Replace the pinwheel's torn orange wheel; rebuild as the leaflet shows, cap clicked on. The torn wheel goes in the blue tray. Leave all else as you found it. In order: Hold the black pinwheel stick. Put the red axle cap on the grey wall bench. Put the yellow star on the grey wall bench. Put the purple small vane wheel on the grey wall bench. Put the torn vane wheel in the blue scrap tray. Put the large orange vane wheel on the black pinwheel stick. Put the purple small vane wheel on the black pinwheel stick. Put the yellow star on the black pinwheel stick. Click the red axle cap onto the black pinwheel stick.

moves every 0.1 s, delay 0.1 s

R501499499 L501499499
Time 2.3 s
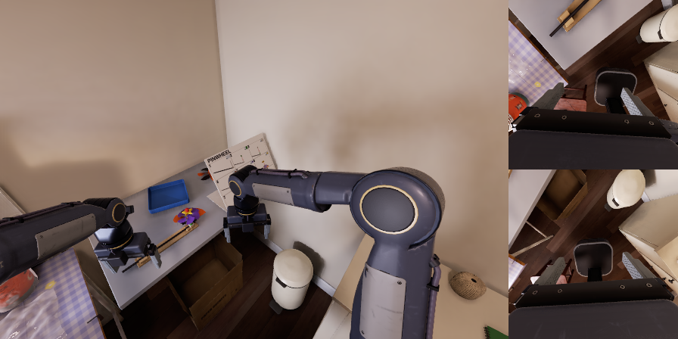C535 R493634347500600500599500510110e547546297 L413640327500600500599500510110e415542259

R501500499 L501500499
Re499496503 Le499496504
Re497491504 Le499491507
Re496488506 Le499487509
Re496487507 Le498486511
Re496486507 Le498485511
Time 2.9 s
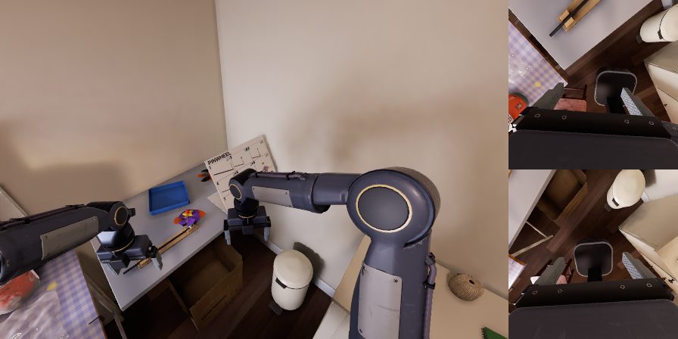C535 R493638347500600500599500510110e546546299 L413645327500600500599500510110e414542262

Re496487506 Le498486510
Re497490505 L500499499e499490508
R501499499 Le499493505
hold
hold
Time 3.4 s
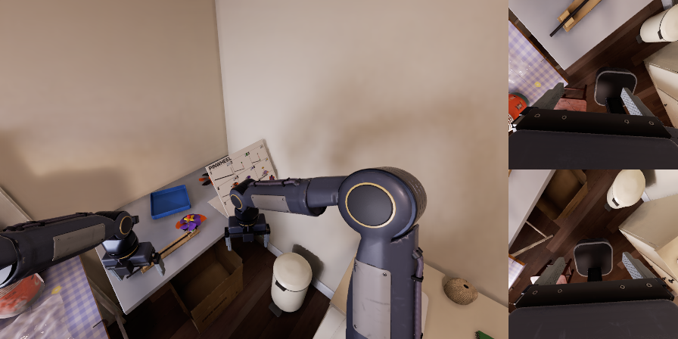C535 R493645347500600500599500510110e544548301 L413651327500600500599500510110e414544265

hold
hold
B501499502
L501499499 B508497510
B520493523
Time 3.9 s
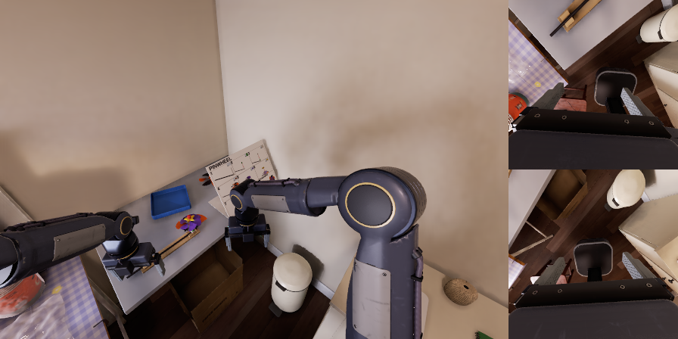C535 R494645347500600500599500510110e544548302 L413651327500600500599500510110e414544266

B534489537
B545485550
B553483560
B559481568
B563480572
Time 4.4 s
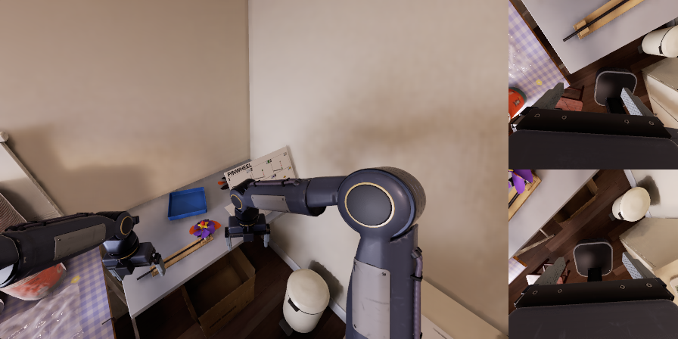C535 R493645347500600500599500510110e544548301 L413651327500600500599500510110e413544266

B563481571
B560482567
B553483560
B542486549
B533489538
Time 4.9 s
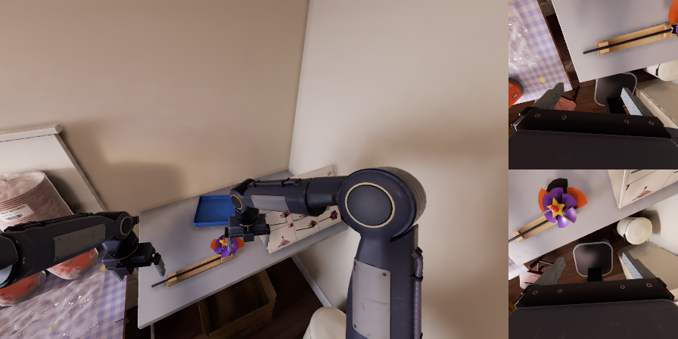C535 R493645346500600500599500510110e544548300 L413651326500600500599500510110e413543264

B519493522
hold
hold
B500500501
B502499503
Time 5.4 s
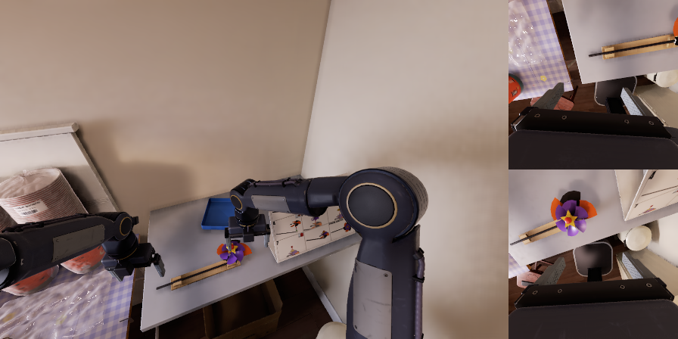C535 R493645347500600500599500510110e544548301 L413651326500600500599500510110e414544265

B504499504
B505499504
B505498505
B505497506
B506497508
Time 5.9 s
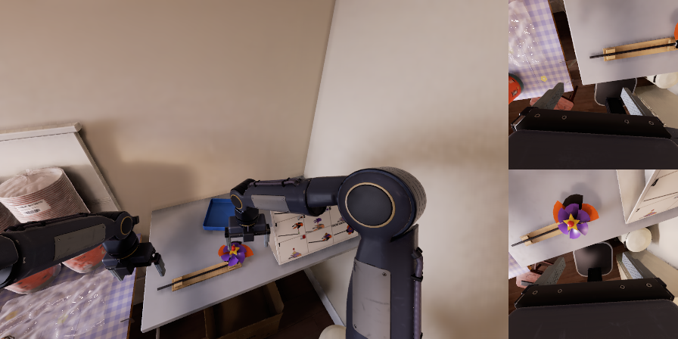C535 R494645347500600500599500510110e544548301 L413651326500600500599500510110e414544265

B508498509
B508497509
B509497510
B509497511
B510497511
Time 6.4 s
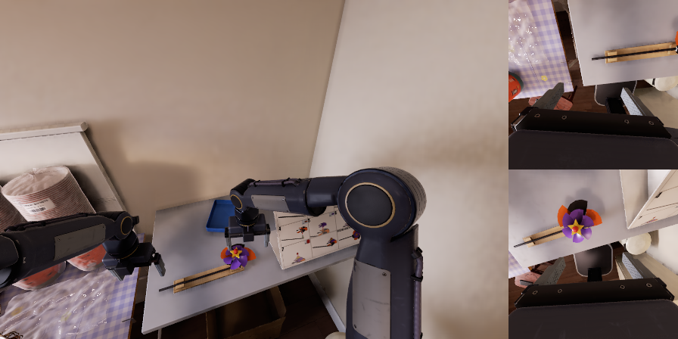C535 R493645347500600500599500510110e544548301 L413651327500600500599500510110e413544265

B510496511
B510496512
B510496512
B510496512
B511496512
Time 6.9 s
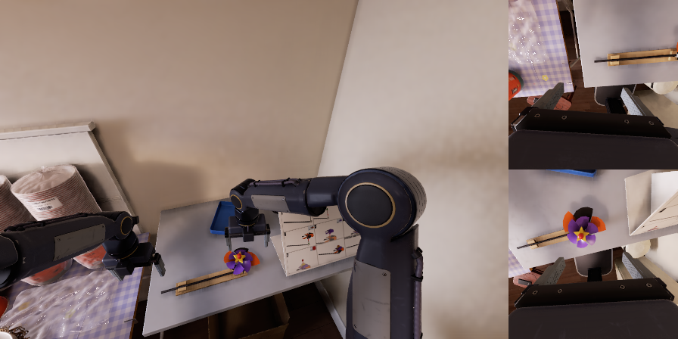C535 R494645347500600500599500510110e544548301 L413651327500600500599500510110e414544265

B511496512
B511496512
B510496512
B510496512
B510497511
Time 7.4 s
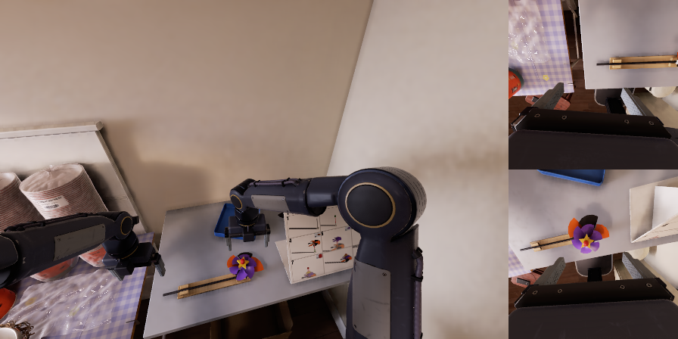C535 R494645347500600500599500510110e544548301 L413651326500600500599500510110e414544265

B509497511
B508497510
B508497510
B508497508
B507497508
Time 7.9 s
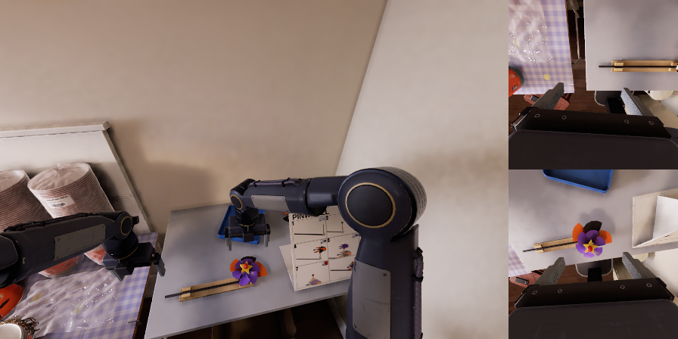C535 R494645347500600500599500510110e544548301 L413651326500600500599500510110e414544265

B506497507
B505498507
B505499505
B504499504
B503499503
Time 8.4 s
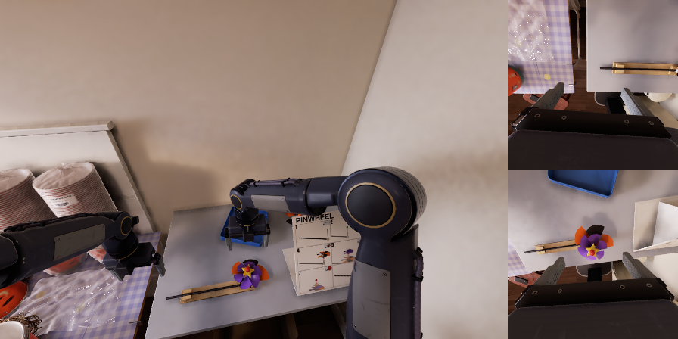C535 R494645347500600500599500510110e544548301 L413651326500600500599500510110e414544265

hold
B501500501
hold
hold
hold
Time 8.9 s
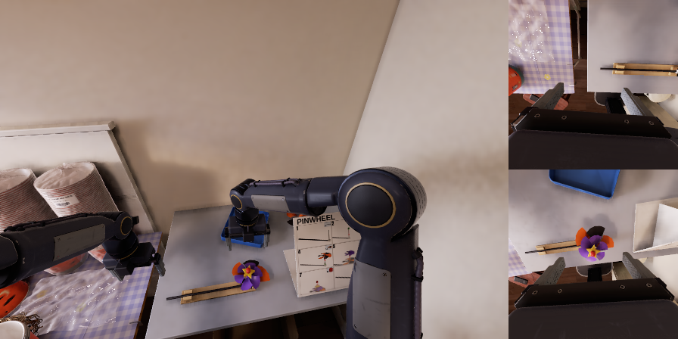C535 R494645347500600500599500510110e544548301 L413651326500600500599500510110e414544265

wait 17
B502500501
B504501503
B506502505
B507502507
B509502508
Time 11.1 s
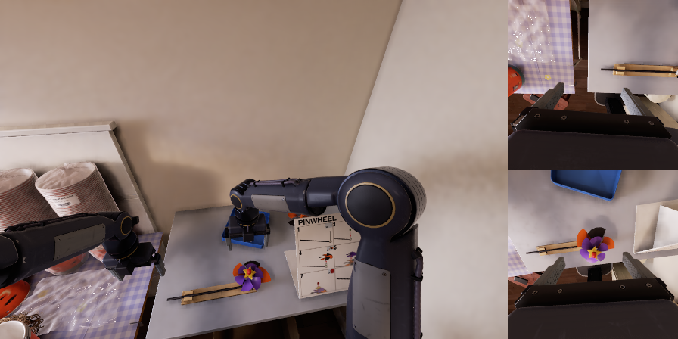C535 R493645347500600500599500510110e544548301 L413651327500600500599500510110e413544265

B510503508
B510503507
B508502507
B507502506
B505502505
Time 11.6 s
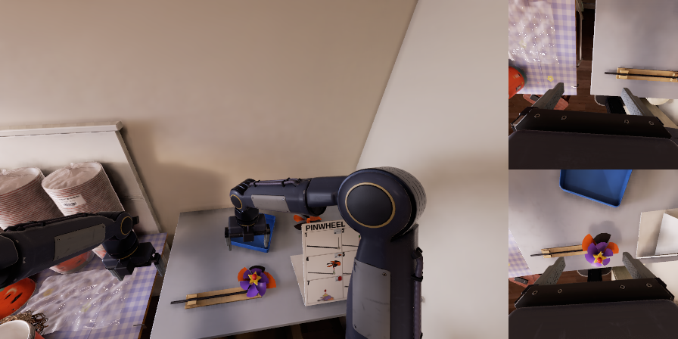C535 R494645347500600500599500510110e544548301 L413651326500600500599500510110e414544265

hold
hold
hold
hold
hold
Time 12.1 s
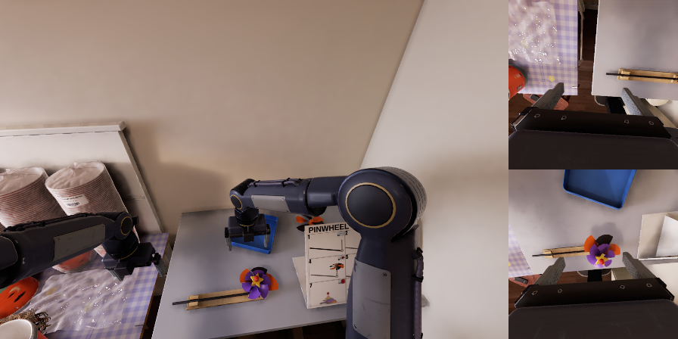C535 R493645347500600500599500510110e544548301 L413651326500600500599500510110e414544265

hold
hold
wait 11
R502501495500500500460 L506502500502503499460
R504502489500500500460 L514505500504507498460
R507505479500500500460 L527510501508513497460
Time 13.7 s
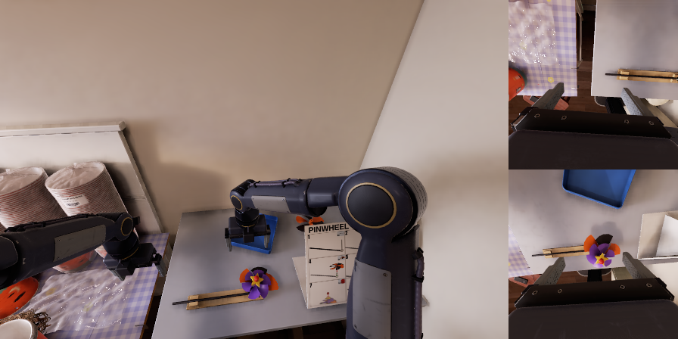C535 R494646345500600500599500510110e545547300 L415652327502600502600498506106e414544265

R509507471 L538515502511518496460
R510509467500499500460 L547519503514522495460
R510509468500499500460 L552520503516525494460
R508507475500499500460 L554521503516526493460
R505504484500500500470 L554521503516526493460
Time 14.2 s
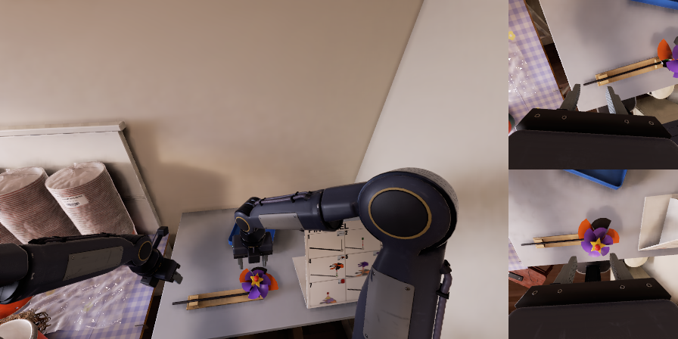C535 R498650331500600500599500511047e548544294 L438662329516596523594493466034e413545269

R502502493 L554521503516526493466
L554520503516526493500
L552519502515524493500
L546516501514521494500
L533511500510516496500
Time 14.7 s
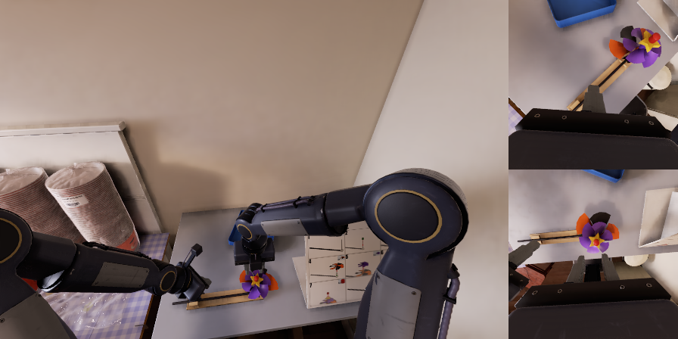C535 R498650329500600500599500511032e549543293 L462672330537586534573496431000e412551283

R501499498 L521507499507510497500
L510503499
L504501499501502500500
L501500499500501500500
hold
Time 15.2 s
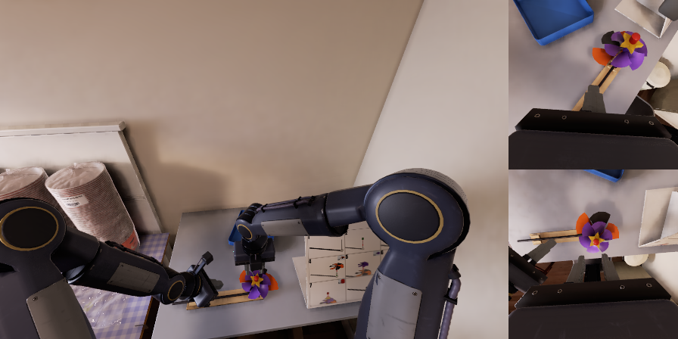C535 R499650329500600500599500511032e549543293 L470674330545582536563500422000e414556291

hold
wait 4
R501499498 L501499499
hold
hold
L500499499
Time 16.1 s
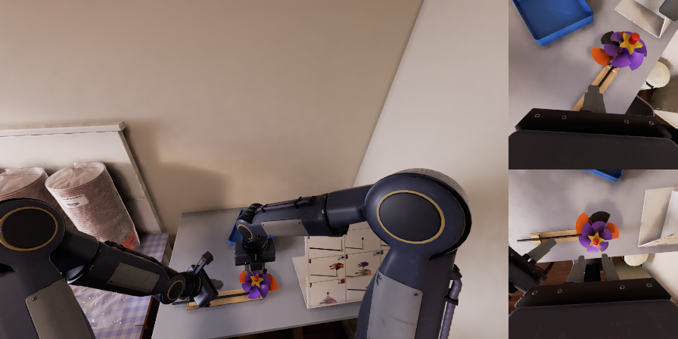C535 R499650329500600500599500511032e549543292 L470674330545582536563500422000e413556291

R501502500 L501502499
R501506501 L504507499
R503513504 L508517500
R505521506 L512528500500499500500
R505525506 L512534500
R504524504 L508530500
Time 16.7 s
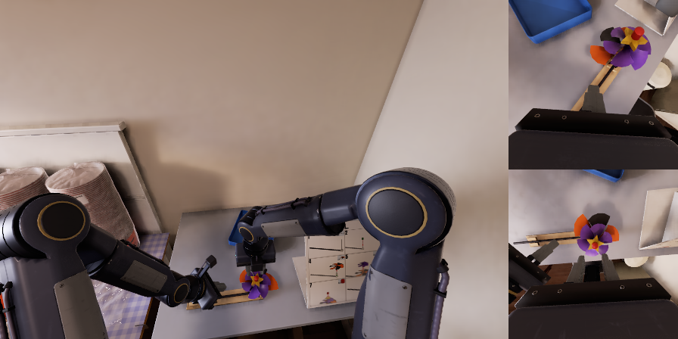C535 R500656330500600500599500511032e547545296 L473681330545582536563500422000e419560300

R502521502 L503523499
R501519500 L501515498
R500517499 L500510499
R501514499 L500507500
R501509500 L500507500
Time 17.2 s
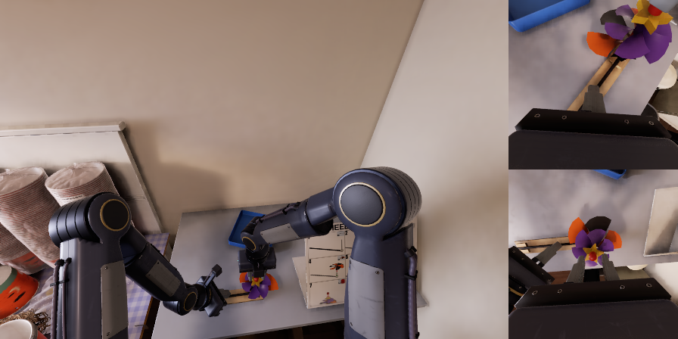C535 R501668332500600500599500511032e542549303 L475692330545582537563500423000e424570311

R501504500
hold
hold
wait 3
R499499500
hold
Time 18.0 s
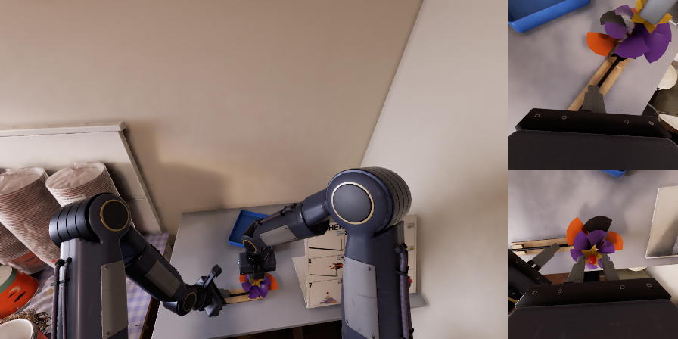C535 R501669332500600500599500511032e541550304 L475692330545581537563500423000e424570311

hold
hold
R500499500
R500499500500500500468
hold
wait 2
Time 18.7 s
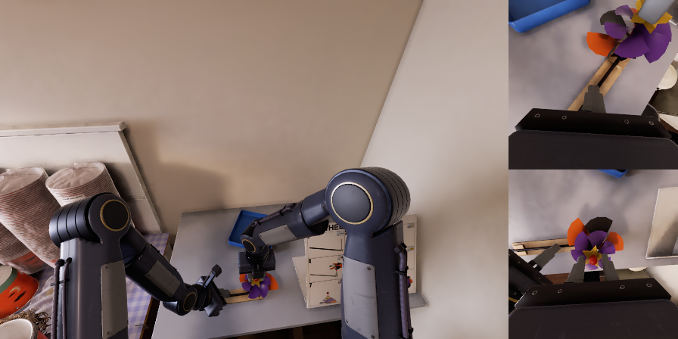C535 R500669333500600500599500511019e541550304 L475692330545581537563500422000e424570311

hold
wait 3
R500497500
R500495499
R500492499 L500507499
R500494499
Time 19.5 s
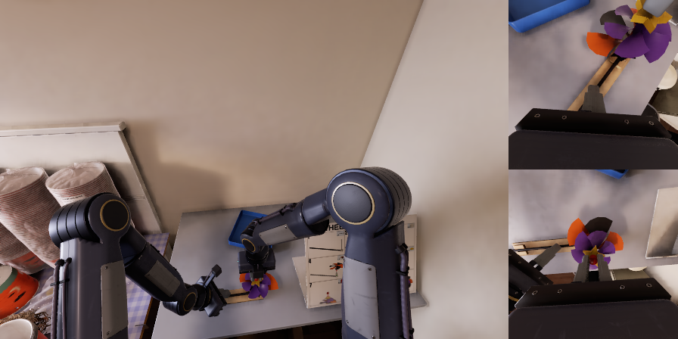C535 R500668332500600500599500511015e542549303 L475692330545581537563500422000e424570311

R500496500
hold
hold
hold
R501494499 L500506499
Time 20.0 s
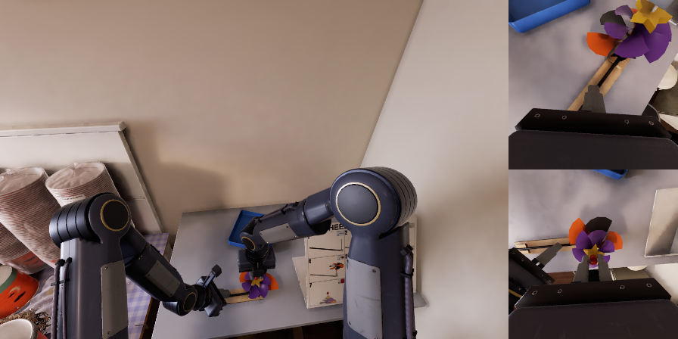C535 R500667333500600500599500511015e542549303 L475692330545581537563500423000e424570311

R501488500 L500504499
R500482507 L500503499
R498481516 L500501499
R497486531
R496494543
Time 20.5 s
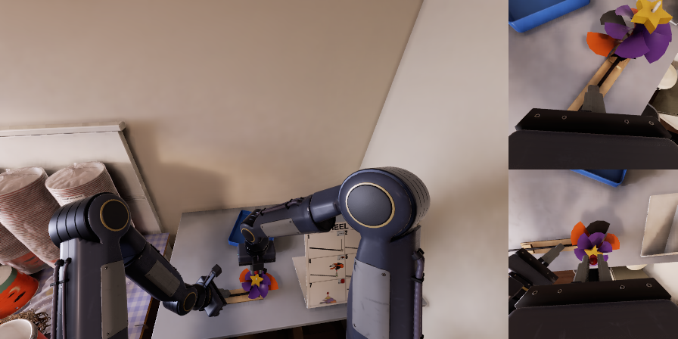C535 R500660337500600500599500511015e545548302 L475692330545582537563500423000e424570310

R496502551
R496508552
R497520544
R498533534
R498546522
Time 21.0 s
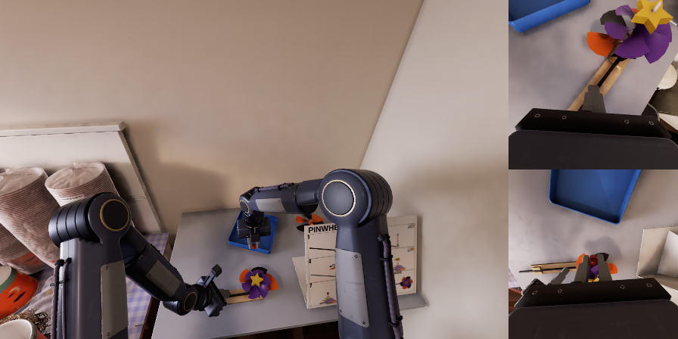C535 R498665361500600499599500511015e539561316 L475692330545582536563500423000e424570310

R499551510
R500552502
R501549499
R500540498e494525516
R499527498e497519511
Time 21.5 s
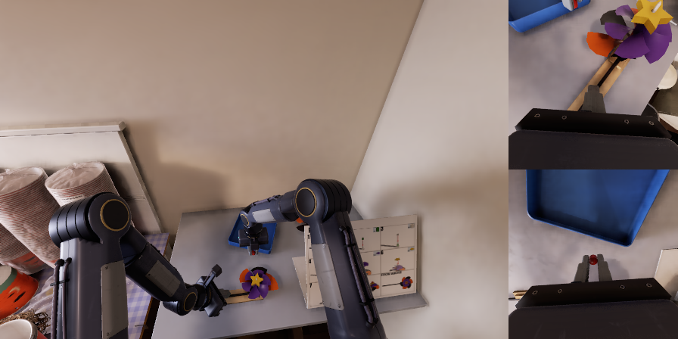C535 R498690366500600500599500511015e533575326 L475692330545582536563500423000e424570310

R500516499e498511506
R501508499500500500517
hold
R500500499
hold
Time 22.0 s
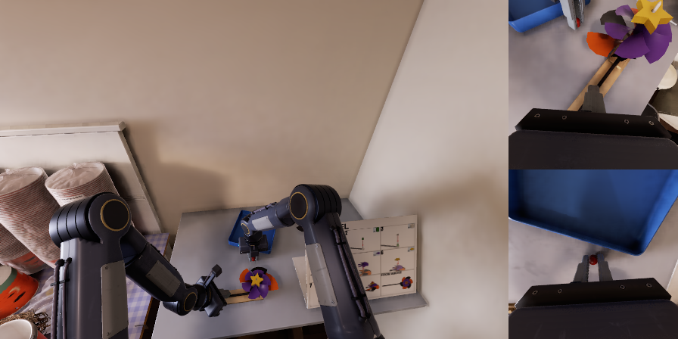C535 R498696366500600500599500511030e533578328 L475692330545582537563500423000e424570310

hold
hold
R500493499
R500484499
R500469499
R500458499
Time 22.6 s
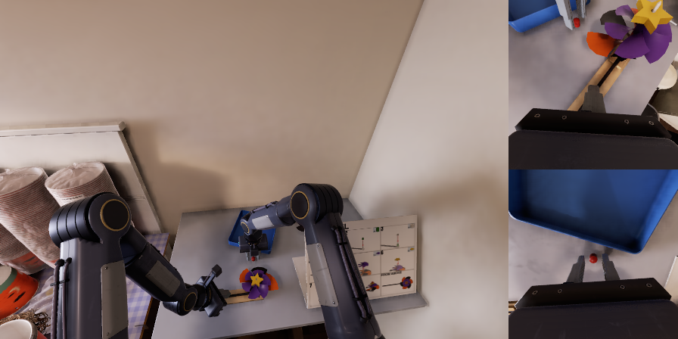C535 R498692365500600500599500511032e534574326 L475692330545582537563500423000e424570310

R501449498
R501445495
R502447484
R503455471500500500524
R505470457
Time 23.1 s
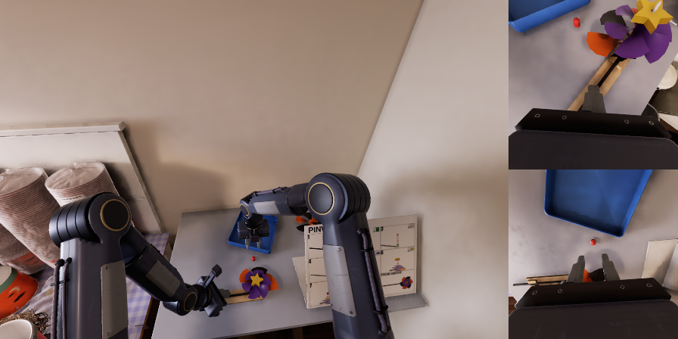C535 R498667361500600500599500511032e541558314 L475692330545582537563500423000e424570310

R506484448500499500500
R506496446
R506503448
R505516461
R503527476
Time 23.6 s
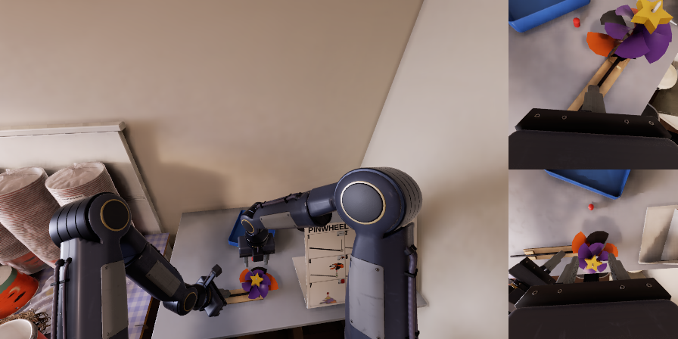C535 R501662336500600501599500512056e544548301 L475692330545582537563500423000e424570311

R501527489
R501519496
R501510499
hold
hold
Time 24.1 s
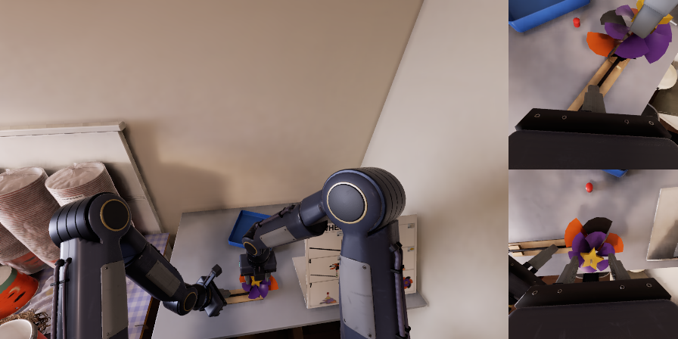C535 R501672332500600500599500512056e540551305 L475692330545582536563500423000e424570310

R500499499
R500499499500500500479
hold
hold
hold
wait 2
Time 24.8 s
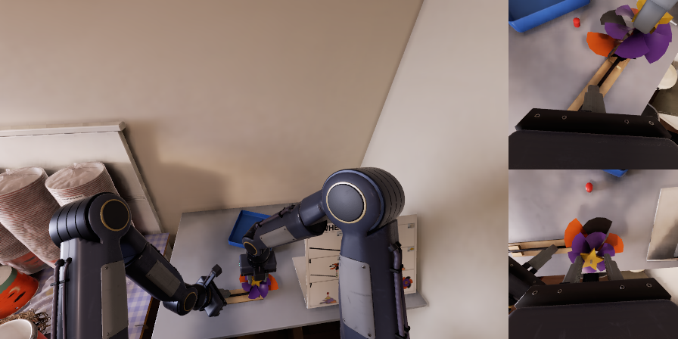C535 R501672332500600500599500512040e540551305 L475692330545582537563500423000e424570310

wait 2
R500495499
R500490499
R500483499
R501477500
R504474506500502500500
